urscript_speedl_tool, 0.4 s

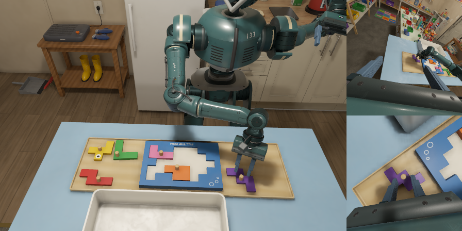R 252 791 540, -13 93 -33, -91 1 41, 34. L 573 462 839, -25 50 -83, -97 -17 19, 110. Base. Camera 847, 0 69 72, 100 0 0

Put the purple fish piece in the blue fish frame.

speedl(in_tool([0.006, 0.001, 0.046, 0.00, 0.00, 0.00]), a=5) # right
rq_move(176) # right
speedl(in_tool([0.000, 0.000, 0.000, 0.00, 0.00, 0.00]), a=5) # left
rq_move(0) # left
set_base([0.000, 0.000, 0.000])
